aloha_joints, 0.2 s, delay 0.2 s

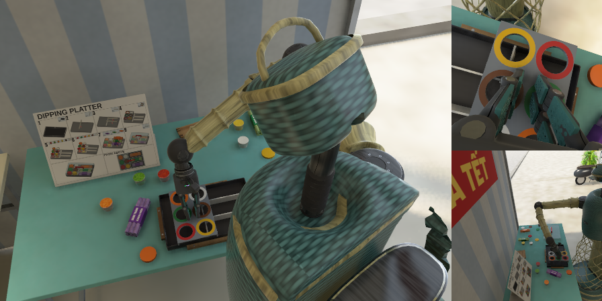R joints 89 30 65 113 105 62 -84, 517 15 882, -39 16 -91, 39 92 0, 21. Torso joints 765. Base. Camera -192 350 2039, 55 -38 -74, -60 -80 -3
[1.550, 0.529, 1.132, 1.972, 1.840, 1.076, -1.465, 0.19, 0.765, 0.000, 0.000, 0.000]

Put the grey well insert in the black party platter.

[1.528, 0.466, 1.152, 1.883, 1.833, 1.119, -1.462, 0.00, 0.770, 0.000, 0.000, 0.000]
